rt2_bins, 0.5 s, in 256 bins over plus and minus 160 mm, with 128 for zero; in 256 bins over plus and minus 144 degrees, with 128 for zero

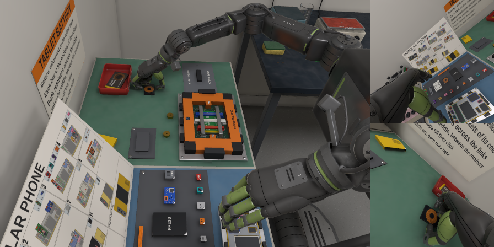R 634 -313 -10, 1 0 -100, 100 6 1, 28, tips 16 17 107, 16 76 108, 7 43 74, -10 40 66, -21 39 59. L 409 295 248, 0 0 -100, -100 0 0, 96, tips 15 12 123, 21 -106 124, 4 -106 125, -13 -107 122, -28 -104 102. Base. Camera 575 534 710, -7 -68 -73, -100 3 7

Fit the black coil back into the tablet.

0 128 128 127 128 128 128 201 129 132 128 129 124 128 128 128 128 128 128 128 128 128 128 128 128 128 128 128 128 0 128 128 128 128 128 128 128 128 128 128 128 128 128 128 128 128 128 128
